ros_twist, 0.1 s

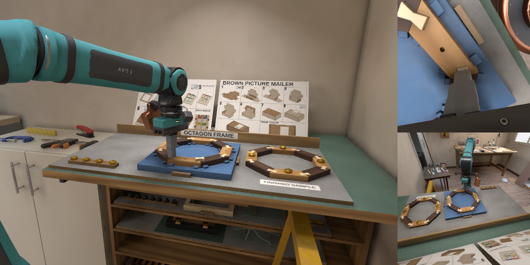R 493 -58 67, 0 0 -100, -98 20 0, 0. Base. Camera -138 -461 338, 87 42 -26, 44 -90 1

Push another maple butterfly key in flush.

twist: {linear: {x: 0.024, y: -0.140, z: 0.029}, angular: {x: 0.00, y: 0.00, z: 0.00}}
gripper: {position: 0.000}
cmd_vel: {linear: {x: 0.000, y: 0.000}, angular: {z: 0.00}}
